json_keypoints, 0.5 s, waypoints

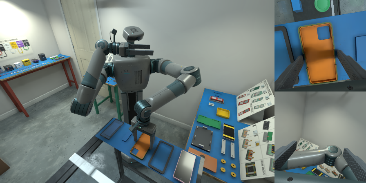R 372 69 481, 12 99 -7, 99 -12 4, 128. L 632 -19 23, 0 0 -100, -65 -76 0, 94. Base. Camera 1091 -116 688, -83 12 -55, 16 99 -2
{"right": {"points": [356.8, -50.2, 489.9, 298.4, 77.6, 478.5, 445.1, 59.5, 484.5]}, "left": {"points": [632.8, -19.6, 142.7, 595.2, -62.7, 22.8, 669.5, 24.0, 22.7]}, "base": [0.0, 0.0, 0.000]}

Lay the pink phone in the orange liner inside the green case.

{"right": {"points": [356.7, -50.9, 490.0, 298.3, 76.9, 478.4, 445.1, 58.8, 484.5]}, "left": {"points": [642.3, 15.2, 171.1, 614.8, -33.8, 51.6, 686.5, 49.7, 51.5]}}
